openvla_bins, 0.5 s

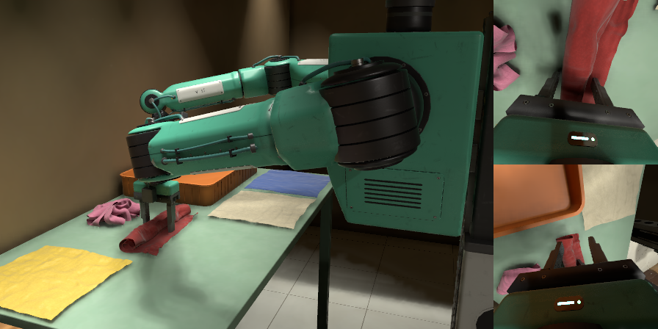R -180 15 1372, 39 92 8, 84 -32 -43, 50. L -231 160 1264, 2 97 25, 93 8 -36, 64. Base. Camera 489, -1 -97 -26

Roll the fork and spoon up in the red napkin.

128 128 128 128 128 128 115 126 125 128 128 128 128 142 128 128 128
